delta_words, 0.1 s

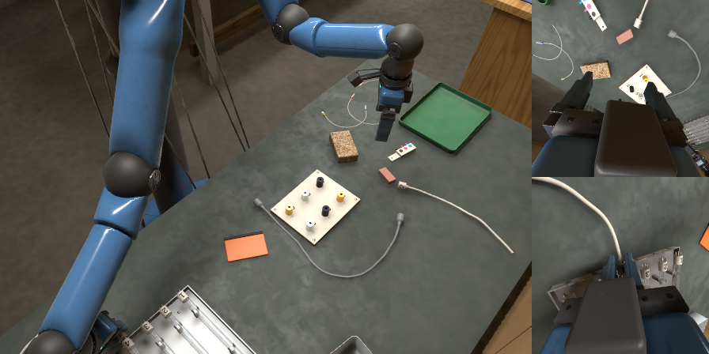R -314 925 322, 11 88 46, 63 -42 65, 18. L 283 764 780, 0 100 0, -18 0 -98, 94. Base. Camera 969, 0 78 62, 100 0 0

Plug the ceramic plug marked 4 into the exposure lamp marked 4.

R right 5 near 5 tipnear 1 close 18 L right 1 B500500500
